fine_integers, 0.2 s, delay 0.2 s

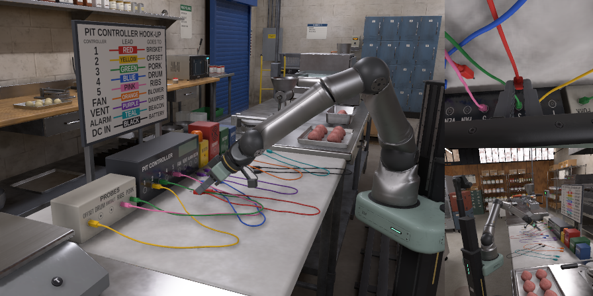R 692 -133 43, 53 -47 -71, 67 74 1, 12. Camera 1083 930 478, -38 -89 -26, -92 39 1
69178,-13328,4292,8654,22219,-3462,1175

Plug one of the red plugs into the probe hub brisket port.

74292,-10836,9259,9555,21274,-1504,43
